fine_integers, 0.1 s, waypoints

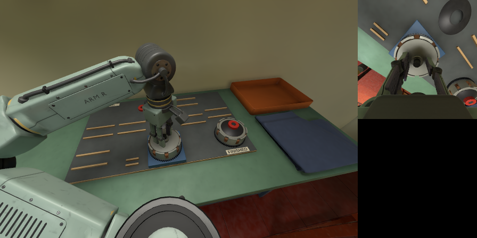R 521 -17 946, 0 0 -100, 71 -71 0, 40. Base. Camera 235 -15 1313, 69 -13 -71, -18 -98 0
52098,-1737,94561,-29029,-11992,-15,4034,0,0,0

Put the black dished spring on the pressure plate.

52050,-1728,95111,-29049,-11996,-83,3637,44,-33,1
